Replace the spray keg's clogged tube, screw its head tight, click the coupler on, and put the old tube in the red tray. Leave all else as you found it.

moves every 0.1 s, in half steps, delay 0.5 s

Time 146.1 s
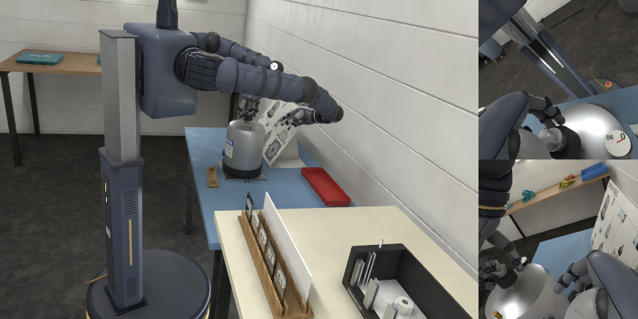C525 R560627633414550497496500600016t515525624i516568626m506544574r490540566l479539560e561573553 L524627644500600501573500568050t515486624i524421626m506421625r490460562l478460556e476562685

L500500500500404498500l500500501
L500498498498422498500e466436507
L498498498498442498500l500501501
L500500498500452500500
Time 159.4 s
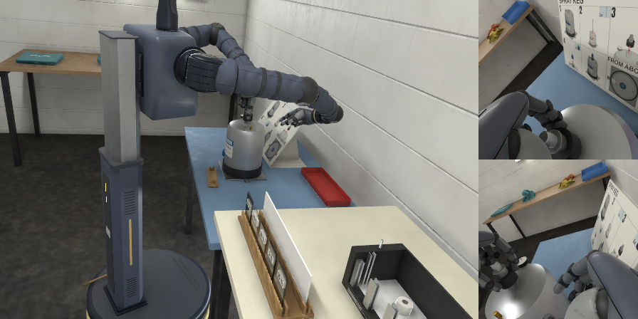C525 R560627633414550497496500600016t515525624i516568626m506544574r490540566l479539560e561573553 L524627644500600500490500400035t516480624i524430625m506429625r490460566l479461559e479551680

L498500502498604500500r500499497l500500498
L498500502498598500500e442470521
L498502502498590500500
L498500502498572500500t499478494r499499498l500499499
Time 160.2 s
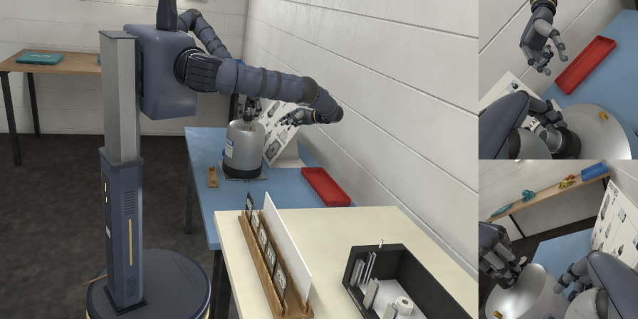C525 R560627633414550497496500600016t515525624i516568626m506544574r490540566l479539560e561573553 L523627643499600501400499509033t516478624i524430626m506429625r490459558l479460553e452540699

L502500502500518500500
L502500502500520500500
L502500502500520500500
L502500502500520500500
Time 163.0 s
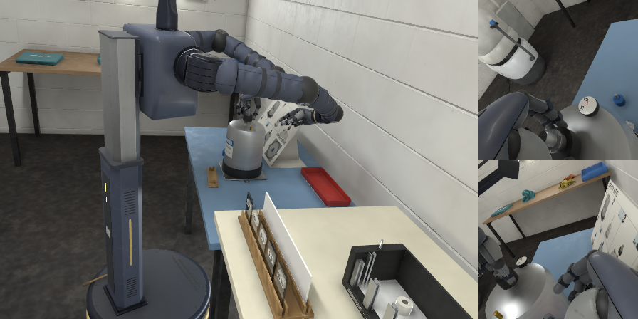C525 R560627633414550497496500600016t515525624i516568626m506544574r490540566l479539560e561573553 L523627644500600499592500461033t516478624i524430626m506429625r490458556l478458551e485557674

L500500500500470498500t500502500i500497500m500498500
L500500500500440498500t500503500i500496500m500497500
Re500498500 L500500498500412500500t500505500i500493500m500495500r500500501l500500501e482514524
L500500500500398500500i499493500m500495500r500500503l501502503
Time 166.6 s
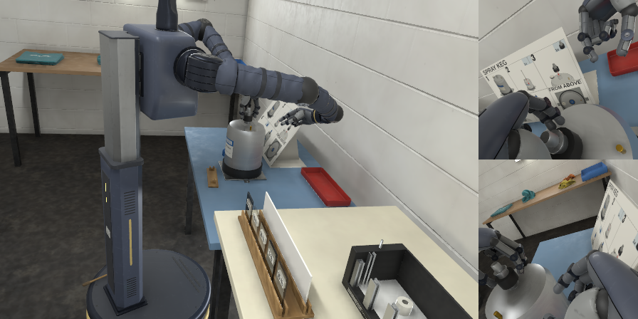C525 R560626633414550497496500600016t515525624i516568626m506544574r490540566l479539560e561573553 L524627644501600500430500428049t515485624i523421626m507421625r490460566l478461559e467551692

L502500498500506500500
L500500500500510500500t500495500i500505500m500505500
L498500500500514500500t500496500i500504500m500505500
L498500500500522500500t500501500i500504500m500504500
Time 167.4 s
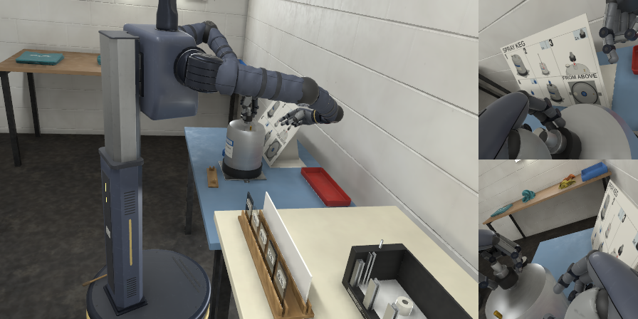C525 R560627632414550497496500600016t515525624i516568626m506544574r490540566l479539560e561573553 L524627644500600500440500420040t515481624i523426625m507426625r490460566l478461559e471551689

L498498502500596500500t503460484i498519494m499519492r500500497l501499497
L500498502500592500500t502461485r500500497e444472521
L500500502498586500500r500500497l500500498e468454505
L500498502498562498500i498520494r500500497l500500498
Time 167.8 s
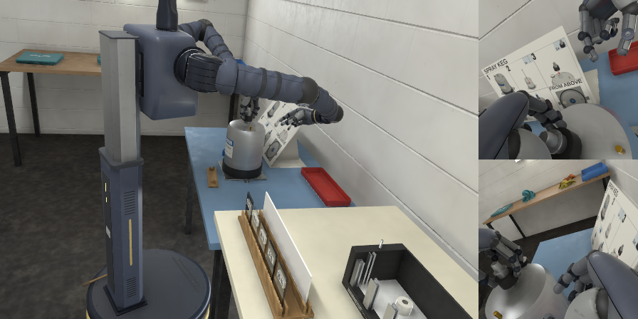C525 R560627633414550497496500600016t515525624i516568626m506544574r490540566l479539560e561573553 L524627644500600500420500441037t516481624i523429625m506428625r490460566l478461559e464550694

L500498502498530498500r500500497l500500498
L502498502500514500500t501463485i498519494l500499498
L502498500500512500500t501465486i498518494m500518493r500499497l500499498e508482490
L500498500500512500500t501462485i497519494m500519492l500499498e508474488
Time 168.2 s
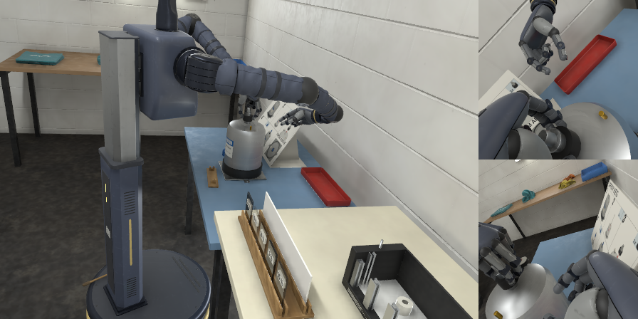C525 R560627633414550497496500600016t515525624i516568626m506544574r490540566l479539560e561573553 L523628644499600501400499508033t517477624i524430625m506429625r490460562l479460556e451545701

L500498502500510500500l500499498e508472486
L500498502500510500500t500466487i498517495m499518493r500499499e508476486
L500498502500510500500t501463485i498519494m499519492e508478488
L500498502500510498500t501462485r499499499e508480488
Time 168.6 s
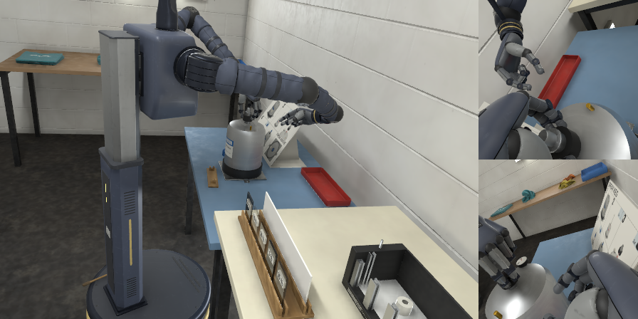C525 R560627633414550497496500600016t515525624i516568626m506544574r490540566l479539560e561573553 L523628644499600500407499538033t517477624i524430625m506429625r490460559l479460553e450539699

L500498502500512498500r499499499e504488492
L502498502500512500500t500462485
L502498502500510500500
L502498502500510500500
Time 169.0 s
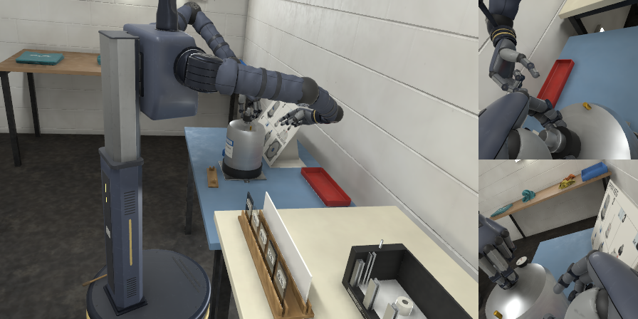C525 R560627632414550497496500600016t515525624i516568626m506544574r490540566l479539560e561573553 L523628644499600500411499545033t517477624i523430625m506429625r490459557l478458551e451534697

L502498502500510500500
L502498502500510500500
L502498502500512498500
L502498502500512498500
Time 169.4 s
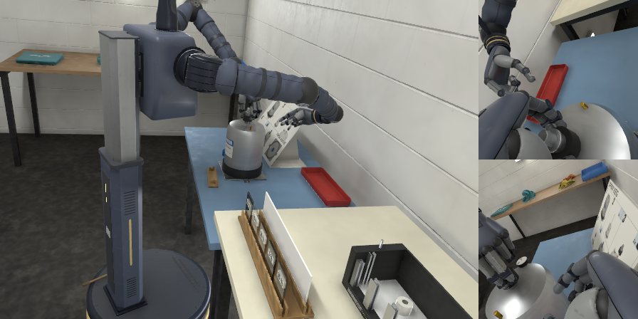C525 R560627632414550497496500600016t515525624i516568626m506544574r490540566l479539560e561573553 L523628644500600500415500553033t517477624i523430625m506429625r490458556l478458551e453531695

L502498502500518500500
L502498502500534500500
L502498502498548500500
L502498502498552500500
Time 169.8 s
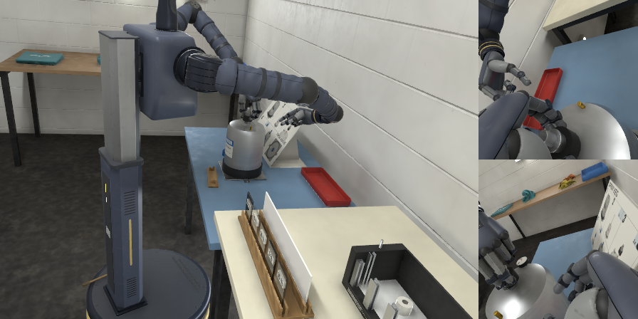C525 R560626632414550497496500600016t515525624i516568626m506544574r490540566l479539560e561573553 L523628644499600500420499559033t516477624i523430625m506429625r490458556l478458551e452534697

L502498502498554500500
L502498502500554500500e522540496
L502498502500554500500
L502498502500554500500t499463485r500499500
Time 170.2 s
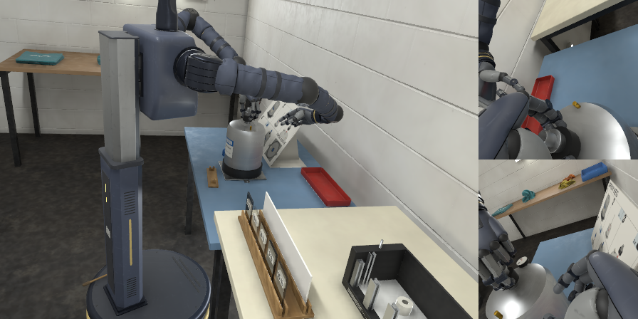C525 R560626632414550497496500600016t515525624i516568626m506544574r490540566l479539560e561573553 L523628644500600501431499572033t516477624i523430625m506429625r490458556l478458551e449543701

L502498502498554500500e534516483
L504498500498554500500
L504498500500554500500
L504498500500554500500
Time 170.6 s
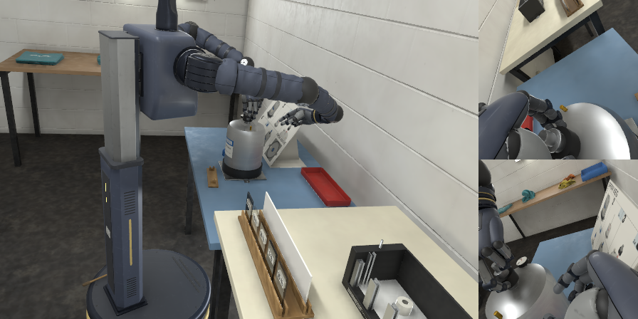C525 R560626632414550497496500600016t515525624i516568626m506544574r490540566l479539560e561573553 L523628644500600500464500593033t516477624i523430625m506429625r490458556l478458551e451556702

L502498500500554500500e546504471
L502498500500554500500
L502498500500550500500
L500498500500536500500
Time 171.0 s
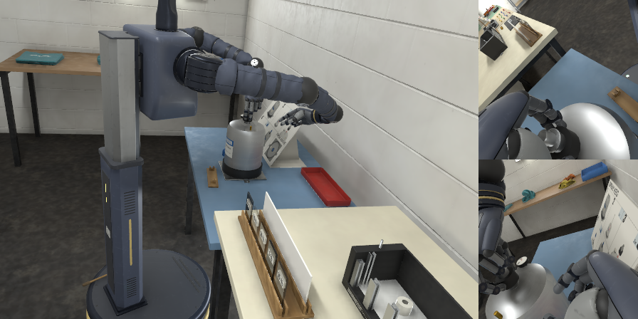C525 R560627633414550497496500600016t515525624i516568626m506544574r490540566l479539560e561573553 L523628644500600500505500600033t515477624i523430625m506429625r490457556l478458551e459560699

L500498500500526502500t493463485i499521494
L500498500500522502500
L498498500502520500500
L498498500502522500500t490464485e514492490
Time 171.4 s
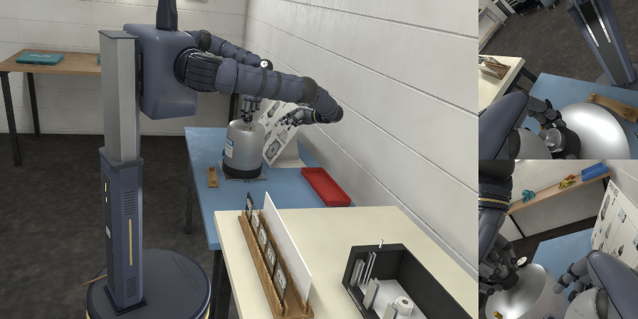C525 R560626633414550497496500600016t515525624i516568626m506544574r490540566l479539560e561573553 L523628644500600500543500590032t519477624i523429625m505429625r490457556l478458551e467562693

L498498502500522500500
L500500500500500500500t488463485
hold
Lt487463485m502518493
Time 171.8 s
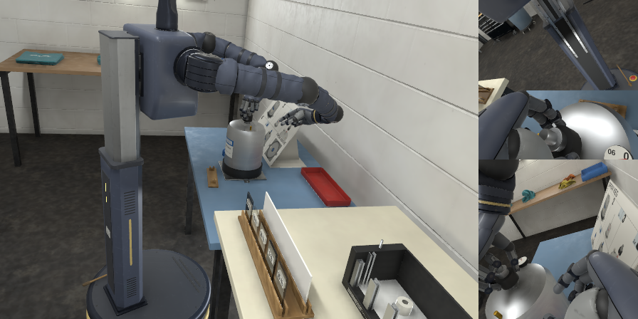C525 R560627633414550497496500600016t515525624i516568626m506544574r490540566l479539560e561573553 L524628644500600499560501580032t522476624i523428625m505430624r490457556l478458551e471563689

hold
hold
Lt492466487i498519495m500516494
L500498500t494484496i499509498m500508497
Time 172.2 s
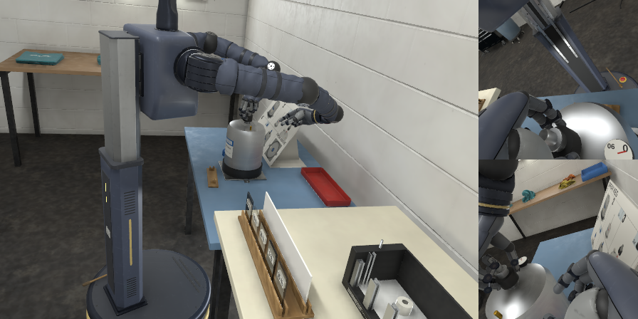C525 R560627632414550497496500600016t515525624i516568626m506544574r490540566l479539560e561573553 L524628644500600500566500575032t522476624i523428625m504430624r490457556l478458551e473562688

Lt500501500i500499500m500499500
L500494500t500502500i500498500m501498500
L500478500500502500500t499503500i500497500m500497500
L498458500t499503500i500497500m500497500
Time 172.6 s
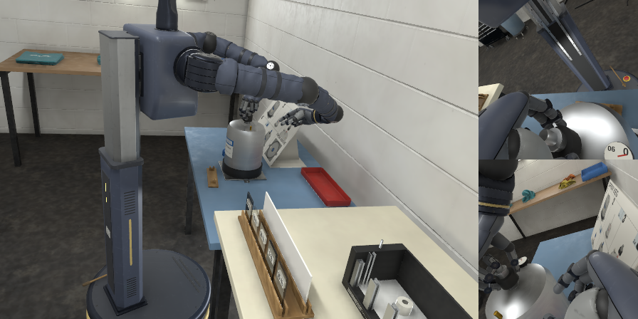C525 R560627632414550497496500600016t515525624i516568626m506544574r490540566l479539560e561573553 L524628644500600500564500577032t521477624i524428625m506430625r490457556l478458551e472562689

L498436500t497509500i500491500m500491500r500501502l500501501
L494424504t496510500m501491500r500500504l501502505e492456504
L476438520500498502500t495507500i500495500r500501503l500501504
L457462541500494502500r500502506l501502504
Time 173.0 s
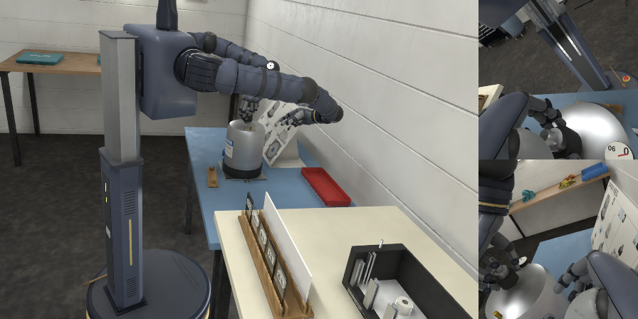C525 R560627633414550497496500600016t515525624i516568626m506544574r490540566l479539560e561573553 L524627644500600500565500576036t522479624i524426625m505428625r490457556l478458551e473562688

L443498559500490500500l501502503
L435526569500490500500t499500500r500500503l501501503e425510547
L433546571498490500500t499500500r500500502e421516543
L437552569498488500500r500500502l500500501e423522537
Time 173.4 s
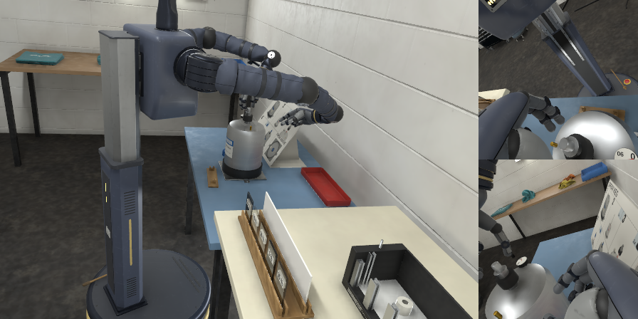C525 R560627633414550497496500600016t515525624i516568626m506544574r490540566l479539560e561573553 L523614644500600500565500576052t519487624i524418625m505420625r490458558l478459553e471556689

L447560567500486502500l500500501e430528529
L455570565500486502500l500500501e442532521
L467582559500486500500e460534513
L481590552502484500500e474536506
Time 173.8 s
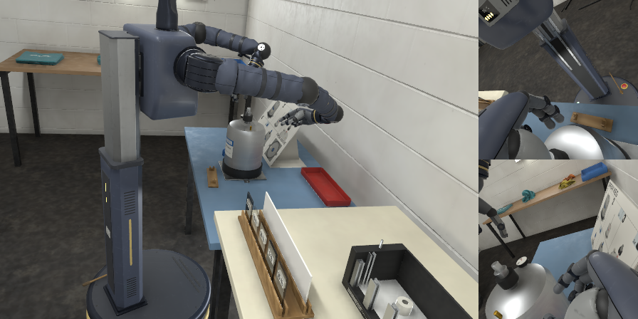C525 R560627633414550497496500600016t515525624i516568626m506544574r490540566l479539560e561573553 L512613656500600500560500580057t516490624i524417625m506418625r490459564l479462558e457555699

L497594542502484500500e494542500
L508598532500486500500e512546494
L522598520500488500500e530550486
L528598514502488500500e538554479
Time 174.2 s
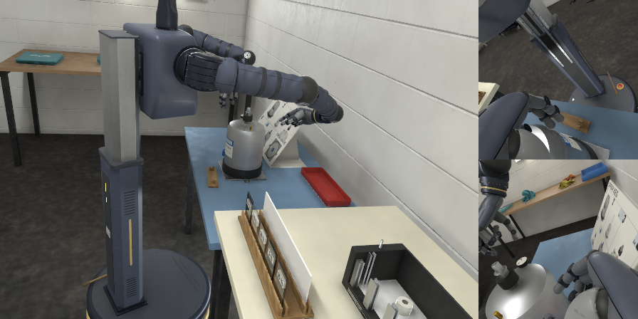C525 R560626632414550497496500600016t515525624i516568626m506544574r490540566l479539560e561573553 L500626671500600499552501585057t515490624i524417625m506418625r490459565l479461559e442560706

L522596508502492500500e536552477
L512590502500496498500e530550478
L506574500
L502558500
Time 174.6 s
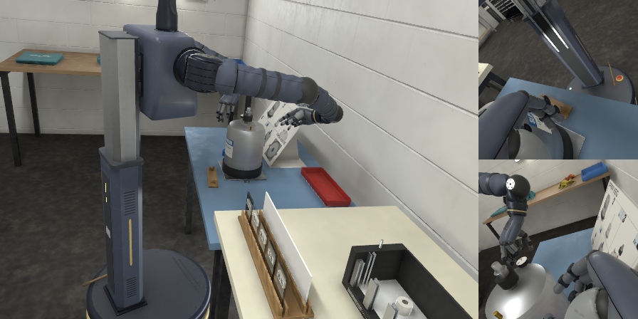C525 R560627633414550497496500600016t515525624i516568626m506544574r490540566l479539560e561573553 L498647681500600499542501591057t515490624i524417625m506418625r490459565l478461559e441570706

L500532498
hold
hold
hold
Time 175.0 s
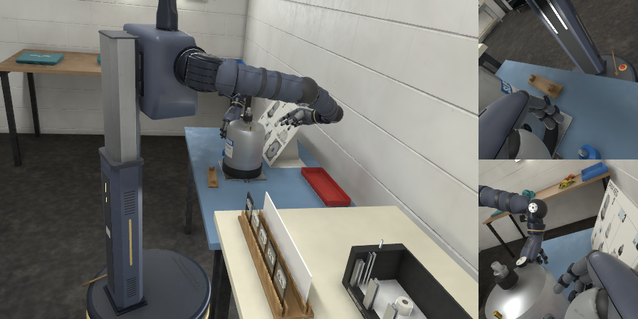C525 R560627633414550497496500600016t515525624i516568626m506544574r490540566l479539560e561573553 L503668683499600499536501593057t515490624i524417625m506418625r490459565l478461559e449582701

L500518502
L500538502
L500544500
L502542500
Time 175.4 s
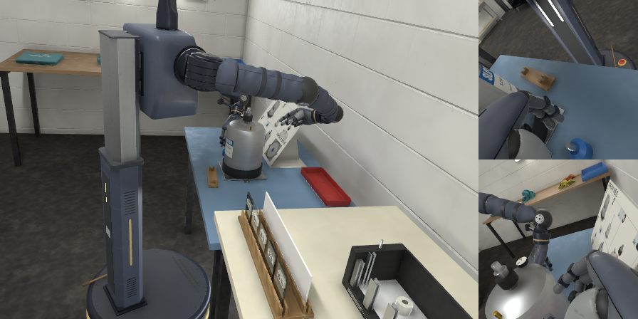C525 R560627633414550497496500600016t515525624i516568626m506544574r490540566l479539560e561573553 L503676683500600500536501593057t515490624i524417625m506418625r490459565l478461559e451587698

L500540502
L498534500
L500518500
hold
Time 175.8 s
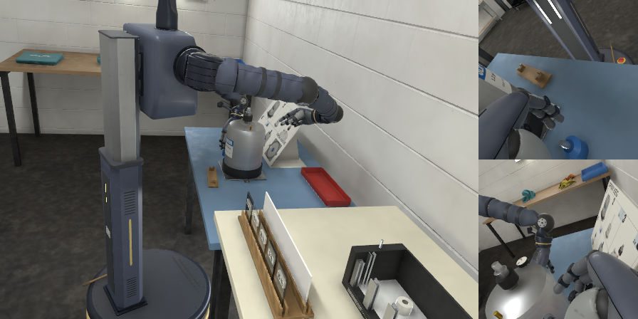C525 R560627633414550497496500600016t515525624i516568626m506544574r490540566l479539560e561573553 L503681683500600500536500593057t515490624i524417625m506418625r490459565l478461559e452590697

L500500500
hold
Lt500495500i500504500m500504500
Lt500494500i500505500m500505500
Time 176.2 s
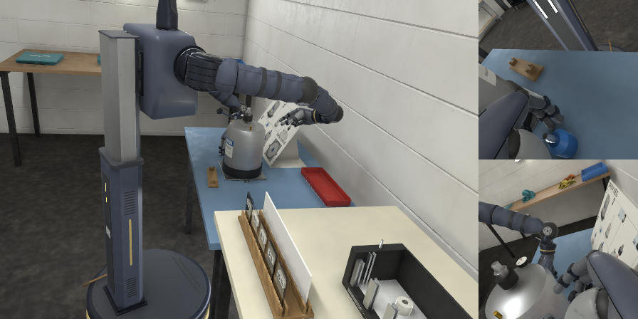C525 R560627633414550497496500600016t515525624i516568626m506544574r490540566l479539560e561573553 L503690683500600499536501593057t515490624i524417625m506418625r490459565l478461559e454596693

Li500505500
Lt500496500i500505500m500504500
Lt500496500i500505500m500504500
Li500505500m500504500
Lt500496500i500505500m500504500
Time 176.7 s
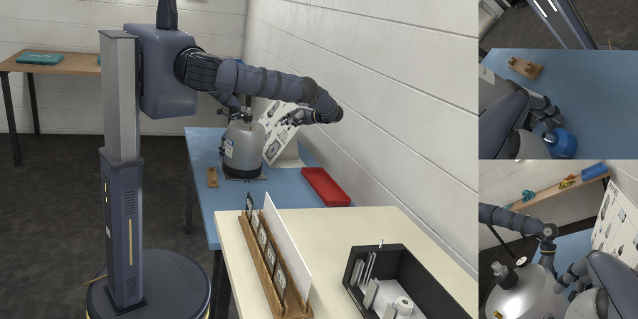C525 R560627633414550497496500600016t515525624i516568626m506544574r490540566l479539560e561573553 L503690683500600500536500593053t515487624i524419625m506420625r490459565l478461559e455596692

Lt499496500i500505500m500504500
Lt499496500i500505500m500504500
Lt500496500i500505500m500504500
Lt500496500i500505500m500504500
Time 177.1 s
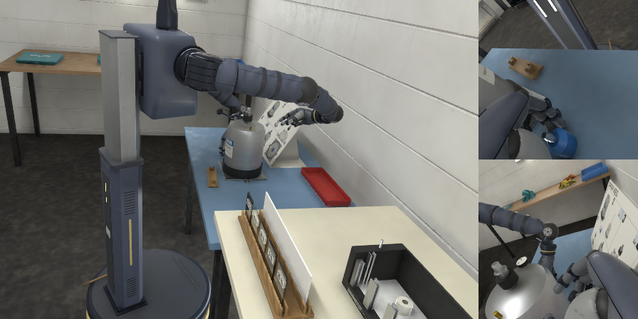C525 R560627633414550497496500600016t515525624i516568626m506544574r490540566l479539560e561573553 L503690683500600500536500593043t515483624i524425625m506424625r490459565l478461559e454596692

Lt500496500i500505500m500504500
Lt500501500i500501500m500504500
Lm500504501
Lt501493499i499505499m500502500
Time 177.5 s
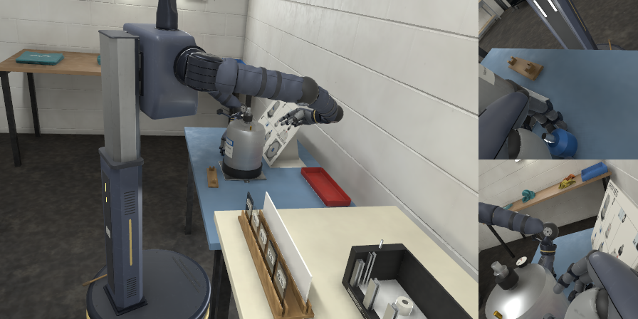C525 R560627633414550497496500600016t515525624i516568626m506544574r490540566l479539560e561573553 L503690683500600500536500593033t515478624i524431625m506430625r490459565l478461559e454596692

Lt502478495i499511497m500506497r500500498l501499498
Lt502476494i499511497m500507496r500500497
Lt502475492i498513496m500510495l501499497
Lt502475491i497514495m500511495r500500497
